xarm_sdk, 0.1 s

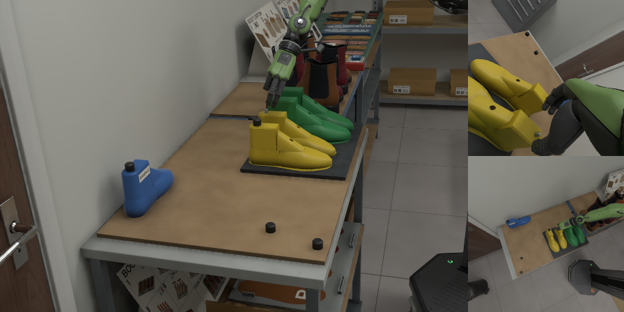R 574 -457 186, 18 -31 -93, 87 50 1, 54, tips 15 12 125, 23 81 126, 7 81 126, -10 41 66. Base. Camera 1765 684 746, -61 -68 -41, -73 68 -7
arm.set_servo_cartesian([574.0, -457.4, 186.1, 179.6, 21.0, 119.6])
arm.set_gripper_position(479)
arm.move_thumb(15.3, 12.1, 124.5)
arm.move_index(23.4, 81.2, 125.6)
arm.move_middle(6.9, 81.2, 125.7)
arm.move_ring(-9.9, 40.7, 65.5)
base.move(0.0, 0.0, 0.0)

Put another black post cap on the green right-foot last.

arm.set_servo_cartesian([574.0, -457.7, 189.9, 179.9, 21.1, 119.7])
arm.set_gripper_position(478)
arm.move_thumb(15.3, 11.4, 124.5)
arm.move_index(23.5, 81.3, 125.6)
arm.move_middle(7.1, 81.8, 125.7)
arm.move_ring(-9.9, 41.0, 65.3)
base.move(-0.2, 0.0, 0.0)
